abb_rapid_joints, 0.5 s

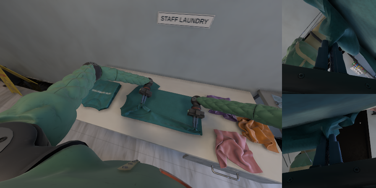R joints 68 41 -110 85 126 -108 43, 552 -278 846, -96 0 -28, 0 -100 0, 4. L joints 70 27 -109 73 133 -111 77, 636 152 869, -96 0 -28, 15 -85 -50, 6. Torso joints 832. Base. Head 16 49. Camera 142 20 1587, 62 18 -76, 28 -96 0
T_ROB_R: MoveAbsJ [68.2,41.1,-110.4,84.6,126.3,-108.2,42.7], vmax, fine, tool0;
T_ROB_R: g_MoveTo 3.5;
T_ROB_L: MoveAbsJ [70.2,27.4,-108.9,72.7,132.9,-111.1,77.0], vmax, fine, tool0;
T_ROB_L: g_MoveTo 5.9;
Set_torso [832.3];
Set_base [0.0,0.0,0.0];
Set_head [16.3,49.2];

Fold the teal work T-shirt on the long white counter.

T_ROB_R: MoveAbsJ [68.8,39.2,-112.6,81.7,127.7,-108.7,40.7], vmax, fine, tool0;
T_ROB_R: g_MoveTo 1.6;
T_ROB_L: MoveAbsJ [68.2,24.1,-109.3,65.1,131.4,-113.7,72.9], vmax, fine, tool0;
T_ROB_L: g_MoveTo 7.4;
